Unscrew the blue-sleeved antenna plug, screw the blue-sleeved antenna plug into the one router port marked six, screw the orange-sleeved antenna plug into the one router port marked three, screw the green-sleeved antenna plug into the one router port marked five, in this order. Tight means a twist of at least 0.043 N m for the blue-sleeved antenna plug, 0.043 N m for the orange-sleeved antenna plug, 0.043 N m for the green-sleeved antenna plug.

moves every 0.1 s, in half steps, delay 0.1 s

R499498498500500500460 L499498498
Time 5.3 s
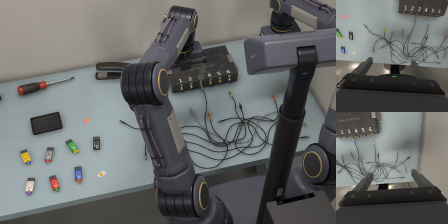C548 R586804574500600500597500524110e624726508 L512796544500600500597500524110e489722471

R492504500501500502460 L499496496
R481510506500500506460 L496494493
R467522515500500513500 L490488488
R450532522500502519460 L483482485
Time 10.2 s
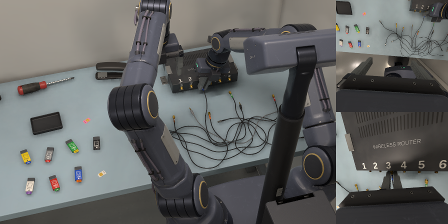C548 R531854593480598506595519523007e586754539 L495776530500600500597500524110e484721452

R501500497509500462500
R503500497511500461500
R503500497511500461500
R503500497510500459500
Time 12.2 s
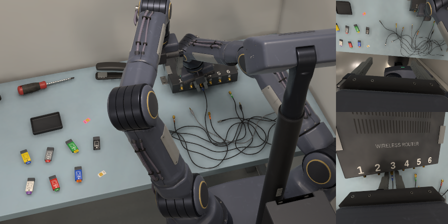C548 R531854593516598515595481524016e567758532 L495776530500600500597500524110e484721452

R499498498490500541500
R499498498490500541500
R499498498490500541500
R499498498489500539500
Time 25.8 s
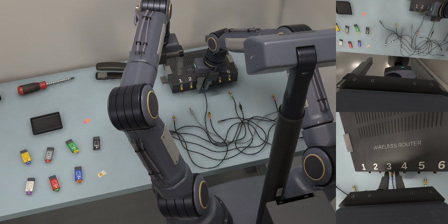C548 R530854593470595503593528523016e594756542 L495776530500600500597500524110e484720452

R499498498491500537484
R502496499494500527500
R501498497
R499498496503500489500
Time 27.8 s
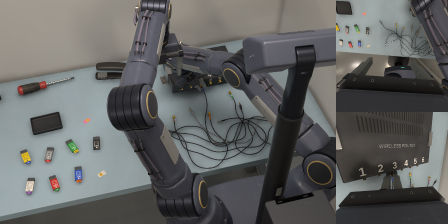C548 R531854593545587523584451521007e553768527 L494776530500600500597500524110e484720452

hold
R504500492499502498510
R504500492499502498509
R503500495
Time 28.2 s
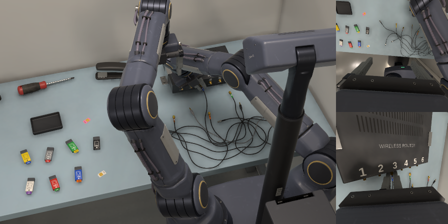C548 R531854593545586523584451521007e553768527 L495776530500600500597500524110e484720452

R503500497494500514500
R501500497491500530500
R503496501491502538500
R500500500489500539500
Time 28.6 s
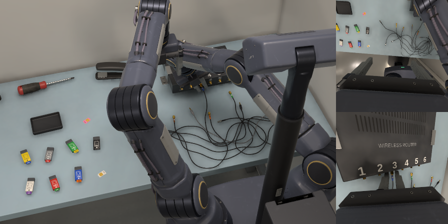C548 R531854593533593519590463523016e560762530 L495776529500600500597500524110e484720452

R499498498489500539500
R499498498490500541500
R499498498492500540500
R502498499490500541500
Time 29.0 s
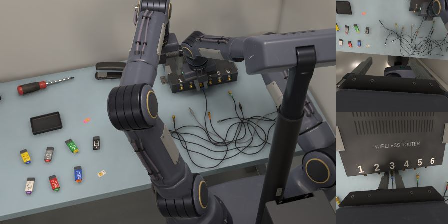C548 R531854593505599512597492524016e573756535 L495776530500600500597500524110e484720452

R499498498489500539500
R499498498489500539500
R499498498489500539500
R502498499489500539500
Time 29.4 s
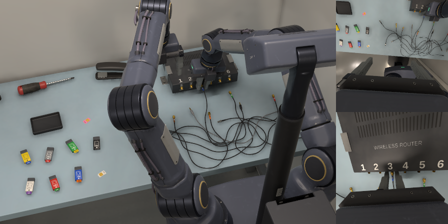C548 R530854593477597505595521524016e589755541 L495776530500600500597500524110e484720452

R499498498489500539500
R499496498491500538484
R501496497494500527500
R501498497
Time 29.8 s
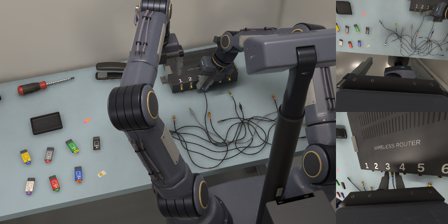C548 R530854593452588499586547521016e603759546 L495776530500600500597500524110e484721452

R499500498503500489500
R501500497507500470500
R501500497511500461500
R501500497511500461500
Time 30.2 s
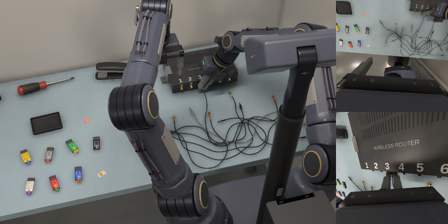C548 R530854593462593501590537523007e594756542 L495776530500600500597500524110e484720452

R501500497511500461500
R503500497511500461500
R503500497511500461500
R503500497510500459500
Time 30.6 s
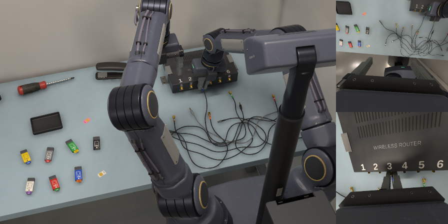C548 R531854593489599509597508524007e578754536 L495776530500600500597500524110e484720452

R503500495510500459500
R503500495510500459500
R505500494509500462500
R505500494509500462500
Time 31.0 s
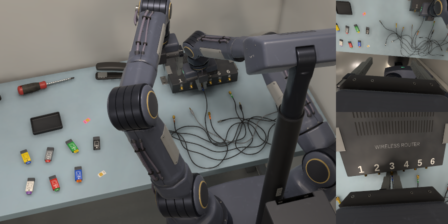C548 R531854593519597516595478524007e563760531 L495776530500600500597500524110e484720452

R504500492510500459500
R506500492509500462500
R504500492505500475500
hold
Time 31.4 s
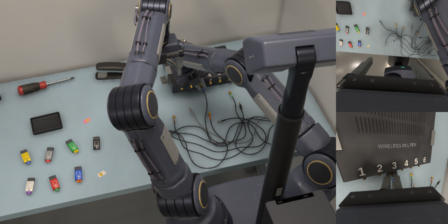C548 R531854593543587522585452522007e553768527 L494776530500600500597500524110e484720452

hold
hold
R505500494499502498510
R503500495500502500509
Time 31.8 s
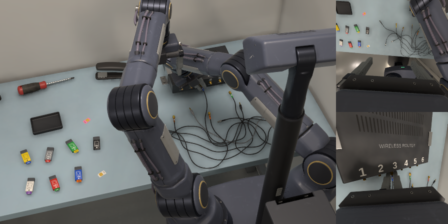C548 R531854593544587523585451521007e552768527 L495776530500600500597500524110e484720452

R501500497496500514500
R501500497492500528500
R501500497489500537500
R500498500489500539500
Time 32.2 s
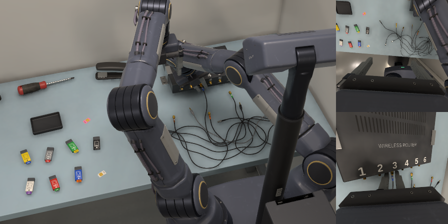C548 R531854593534592519590463523016e559763529 L495776529500600500597500524110e484721452

R500498500490500541500
R499498498490500541500
R501496497490500541500
R501496497490500541500
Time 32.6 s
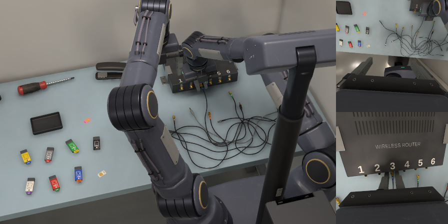C548 R531854593506599512597491525016e573756534 L495776530500600500597500524110e484720452

R500498500490500541500
R500500500489500539500
R499500498489500539500
R499498498489500539500
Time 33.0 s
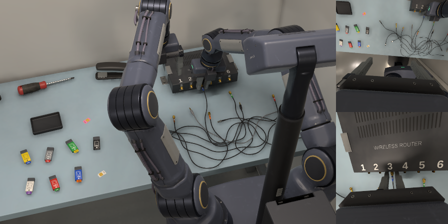C548 R530854593477597505595521524016e589755540 L495776530500600500597500524110e484720452

R501498496489500539500
R501496497491500538484
R500496500494500527500
hold
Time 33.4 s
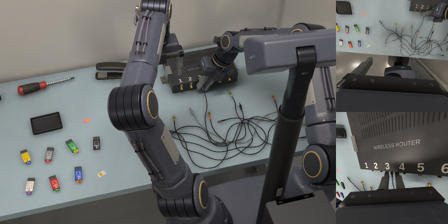C548 R530854593452588499586547522016e603759545 L495776530500600500597500524110e484720452

R499500496503500489500
R501500496507500470500
R501500496509500462500
R503500495511500461500
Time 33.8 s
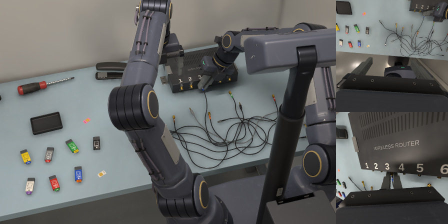C548 R530854593462593501590536523007e593756542 L495776530500600500597500524110e484720452

R503500495511500461500
R503500495510500459500
R503500495508500460500e428510477
R503500495509500462500
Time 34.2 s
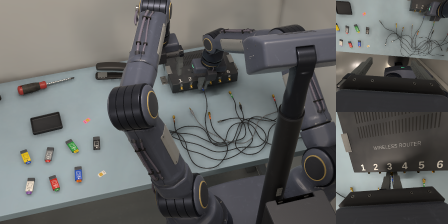C548 R531854593490599509597507524007e578755536 L495776530500600500597500524110e484720452

R505500494509500462500
R505500494510500459500
R504500492510500459500
R504500492510500459500
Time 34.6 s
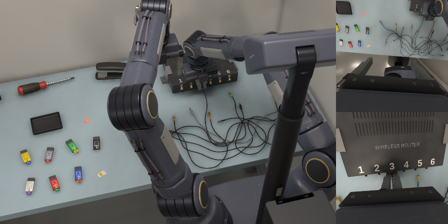C548 R531854593518597516595478524007e563760531 L495776530500600500597500524110e484720452

R506500492508500460500
R505500490507500462500
R505498490505500475500
hold
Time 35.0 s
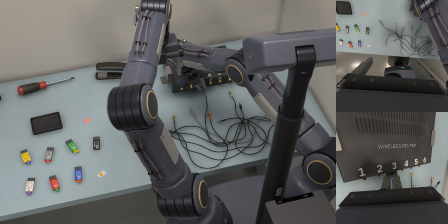C548 R531854594543587522585452522007e553768527 L494776530500600500597500524110e484720452

hold
hold
hold
R504500492499502496510
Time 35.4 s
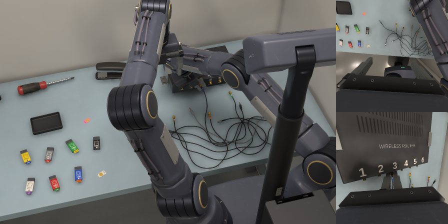C548 R531854594544587523585451521007e553768527 L495776530500600500597500524110e484720452

R503500495497502499509
R503500495494502514500
R501500496491500530500
R501500496489500537500
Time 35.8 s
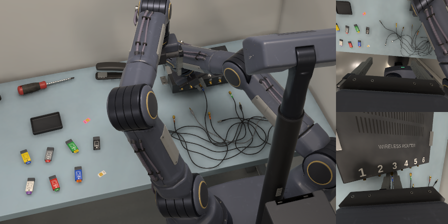C548 R531854593536591520589460522016e556765529 L495776529500600500597500524110e484720452

R502498499489500539500
R500498500490502541500
R500498500490500541500
R499498498490500541500
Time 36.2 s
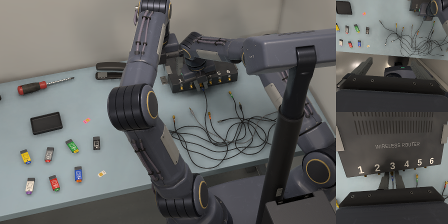C548 R531854593509599513596488524016e570757533 L495776530500600500597500524110e484720452

R501498497490500541500
R501498497490500541500
R499498498489500539500
R499498498489500539500
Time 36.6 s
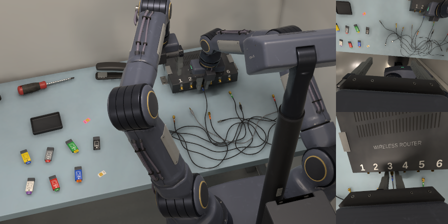C548 R530854593481598506596517524016e585755539 L495776530500600500597500524110e484720452

R499498498490500541500
R501498497490500541500
R499496498491500537484
R500496500493500525500
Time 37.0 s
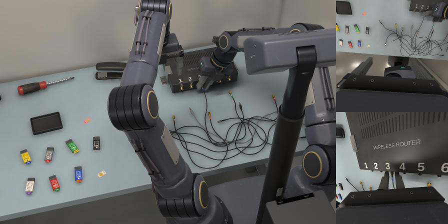C548 R530854593455589499587544522016e601758545 L495776530500600500597500524110e484720452

R499500498497500511500
R501500497503500489500
R501500497507500470500
R501498497511500461500
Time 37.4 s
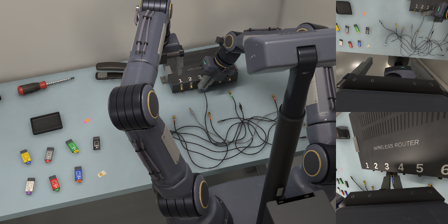C548 R530854593459591500589540522007e598757544 L495776530500600500597500524110e484720452

R503498497511500461500
R503498497511500461500
R503498497511500461500
R503498497510500459500
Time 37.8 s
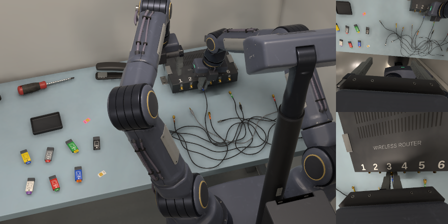C548 R531854593486599508596511524007e582754538 L495776530500600500597500524110e484720452

R503498495510500459500
R503498495511500461500
R505498494509500462500
R505498494509500462500
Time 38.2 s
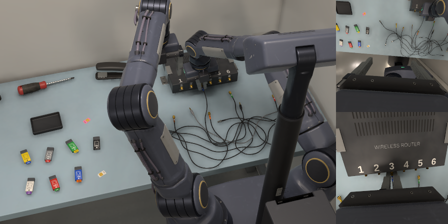C548 R531854593514598515596482524007e567758532 L495776530500600500597500524110e484720452

R504498492510500459500
R504498492510500459500
R503498491509500462500
R503498491505500475500
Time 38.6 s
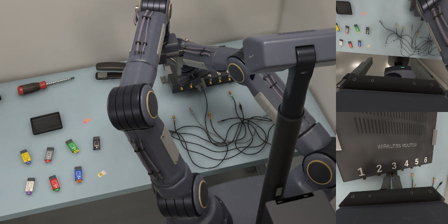C548 R531854593541588522586454521007e554767527 L495776530500600500597500524110e484720452

hold
R503498491
hold
R503498491497502499510
R502498493497502499509
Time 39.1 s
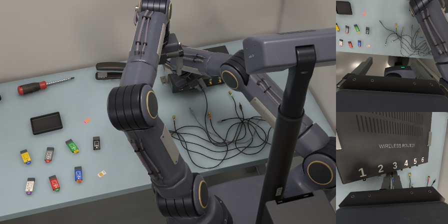C548 R531854593545586523584451521007e552768527 L495776530500600500597500524110e484720452

R503498495498500501500
R501498496494500514500
R499498498491500530500
R503498501489502539500
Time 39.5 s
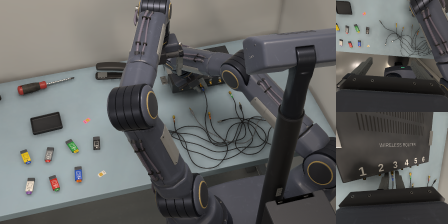C548 R531854593539590521587457522016e556765528 L495776529500600500597500524110e484720452

R502500499489500539500
R499498498491500538500
R499498498492500540500
R499498498490500541500
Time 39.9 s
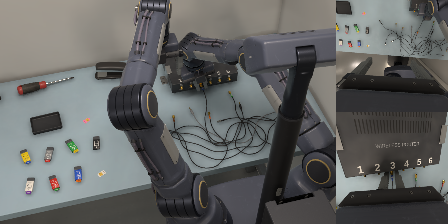C548 R531854593513598514596484524016e569757533 L495776530500600500597500524110e484720452

R502498499490500541500
R499498498489500539500
R499498498489500539500
R499500498489500539500
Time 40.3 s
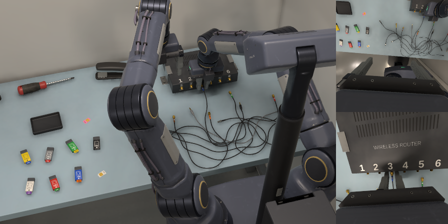C548 R530854593485599507596513524016e584754539 L495776530500600500597500524110e484720452

R501498497490500541500
R501498497490500541500
R501496497491500538484
R499496498493500525500
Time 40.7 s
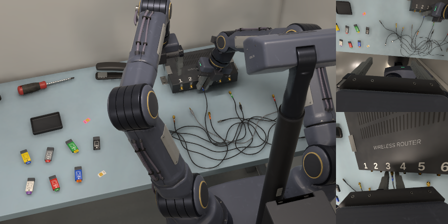C548 R530854593458591501588541522016e601758544 L495776530500600500597500524110e484720452

hold
R499500498503500489500
R501502497507500470500
R501500497511500461500
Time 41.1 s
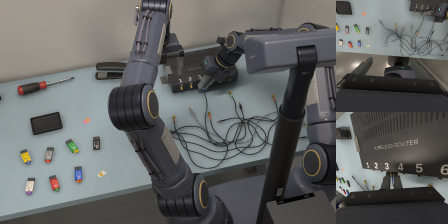C548 R530854593456590500587543522008e598757544 L495776530500600500597500524110e484720452

R501500497511500461500
R501500497511500461500
R503500497510500459500
R503500497510500459500
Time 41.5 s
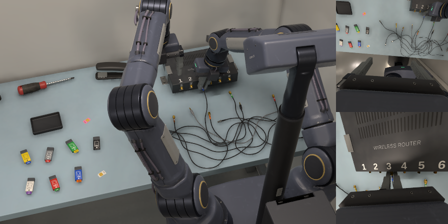C548 R531854593483598507596515524007e581754537 L495776530500600500597500524110e484720452

R503500497510500459500
R503500495509500462500
R505500494509500462500
R505500494509500462500
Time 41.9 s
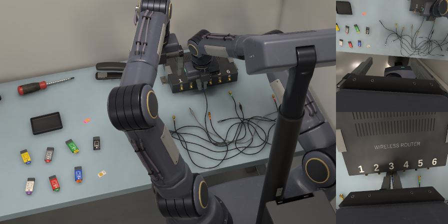C548 R531854593511598514596486524007e566758532 L495776530500600500597500524110e484720452

R505500494510500459500
R504500492510500459500
R506498492509500462500
R503498491505500475500
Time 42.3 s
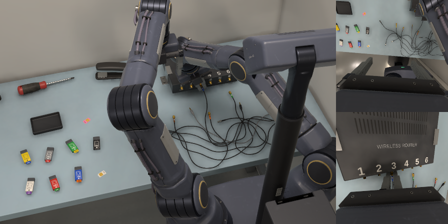C548 R531854593538590521588457522007e553767527 L495776530500600500597500524110e484720452

hold
R503500491
hold
R504500492497502499510
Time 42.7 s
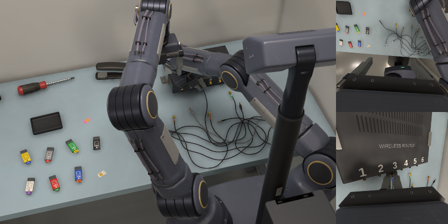C548 R531854593545587523585451521007e552768526 L495776530500600500597500524110e484720452

R504500492497502499509
R503500495498500501500
R501500497496500514500
R501500497490500528500
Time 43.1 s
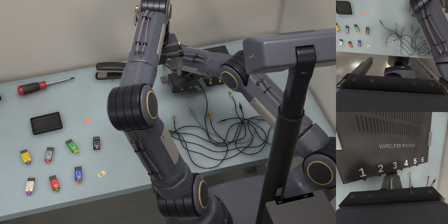C548 R531854593544587522585452522014e553767527 L495776529500600500597500524110e484720452

R503496501489500537500
R500498500490500541500
R499498498492500540500
R501498497491500538500
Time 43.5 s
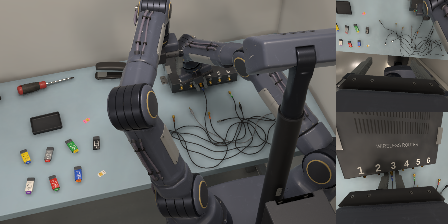C548 R531854593519597516594477524016e565758531 L495776530500600500597500524110e484720452

R501498497489500539500
R500498500490500541500
R499498498490500541500
R499498498489500539500
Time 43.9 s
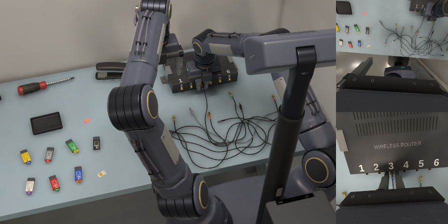C548 R530854593491599509597506525016e580754537 L495776530500600500597500524110e484720452

R501498497489500539500
R499498498489500539500
R501498497490500541500
R499498498491500538484
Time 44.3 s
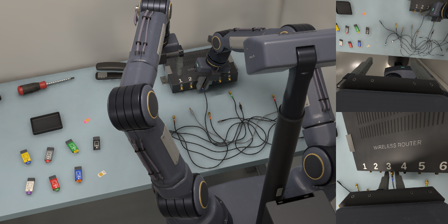C548 R530854593464593502591534523016e596756543 L495776530500600500597500524110e484720452

R501498497494500527500
hold
R499498498501500489500
R501500497506500471500
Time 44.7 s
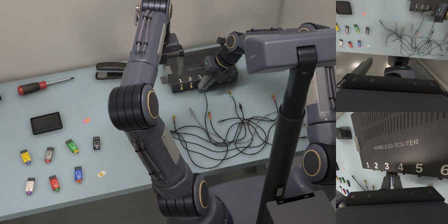C548 R530854593450587499585549521007e602758545 L495776530500600500597500524110e484720452

R501500497511500461500
R501500497512500458500e422484472
R501500497510500459500
R503500497509500462500
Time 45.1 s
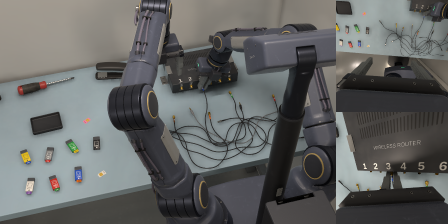C548 R530854593476597505595522524007e586754539 L495776530500600500597500524110e484721452

R503500497511500461500
R503500497511500461500
R503498495510500459500
R505498494508500460500
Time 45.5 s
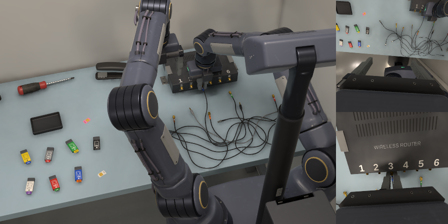C548 R531854593504599512597493524007e570756533 L495776530500600500597500524110e484721452

R505498494510500459500
R505498494510500459500
R504498492510500459500
R504498492508500464500
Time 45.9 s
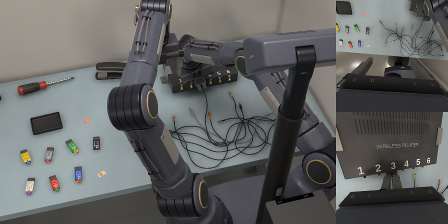C548 R531854593532593519590464523007e557764529 L495776530500600500597500524110e484721452

R503498491505500475500
hold
hold
hold
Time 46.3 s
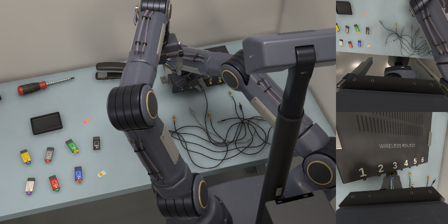C548 R531854593545586523584451521007e552768527 L495776530500600500597500524110e484721452

R504500492499502498510
R503500495498502501509
R501500497494502514500
R501500497491500530500
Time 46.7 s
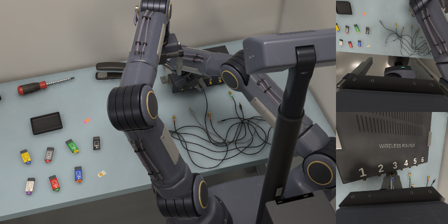C548 R531854593544587522585452521007e554767528 L495776529500600500597500524110e484721452

R501500497491500537500
R501500497489500539500
R500496500490500541500
R499496498489500539500
